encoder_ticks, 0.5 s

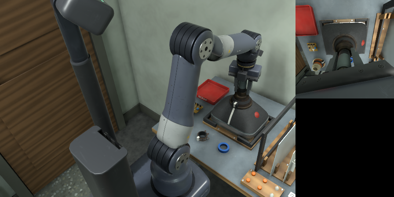R joints 0 26 85 0 70 -15, 494 -1 200, -1 1 -100, 25 -97 -1, 37. Torso joints 432. Camera -309 -427 960, 45 60 -66, 72 -69 -13
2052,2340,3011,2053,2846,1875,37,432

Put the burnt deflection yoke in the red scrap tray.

2052,2292,2903,2052,3002,1876,26,432
